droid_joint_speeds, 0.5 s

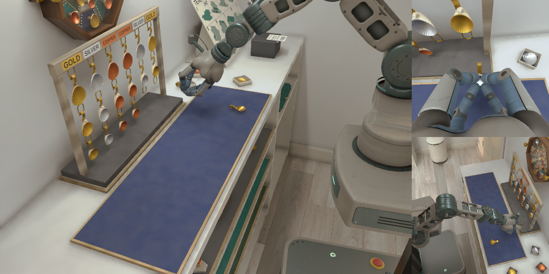R joints 100 -89 41 91 -5 9 137, 630 -248 86, 64 -3 -77, -64 -58 -51, 12, tips 0 -16 156, 15 0 155, 0 15 155, -15 0 156. Torso joints 512. Base. Camera 287 772 631, 22 -79 -57, -97 -26 -2

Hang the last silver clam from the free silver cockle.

[0.07, -0.61, 0.46, -0.01, 0.61, -1.29, 0.36, 1.00, 0.000, 0.000, 0.000, 0.000, 0.000, 0.000, 0.000, 0.000, 0.000, 0.000, 0.000, 0.000, 0.003, 0.000, 0.000, 0.000]
